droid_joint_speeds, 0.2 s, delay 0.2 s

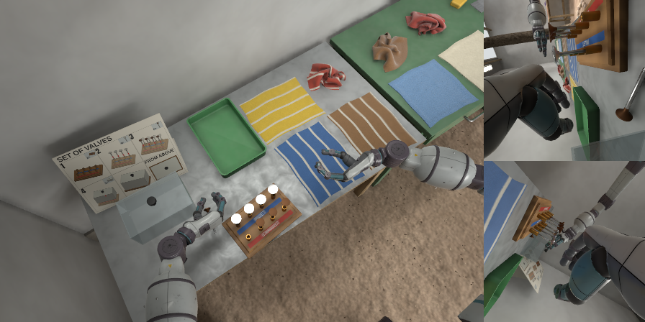R joints 91 69 -60 107 -13 31 2, 797 -222 174, 88 47 -1, -47 88 0, 41, tips 21 27 153, 30 88 155, 6 89 154. L joints 143 49 -124 80 8 40 14, 936 207 136, 78 -42 -46, 44 90 -8, 23, tips 21 -36 153, 30 -80 155, 6 -80 154. Torso joints 292. Base. Camera 526 261 1268, 37 -20 -91, -58 -81 -6

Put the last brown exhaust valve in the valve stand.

[0.01, 0.01, 0.00, 0.01, 0.00, 0.00, 0.01, 0.65, 0.000, 0.000, 0.000, 0.000, 0.000, 0.000, 0.000, 0.000, 0.000, 0.17, -0.18, -0.14, -0.17, -0.49, 0.26, 0.98, 0.79, 0.000, 0.000, 0.000, 0.000, 0.000, 0.000, 0.000, 0.000, 0.000, -0.006, 0.000, 0.000, 0.00]
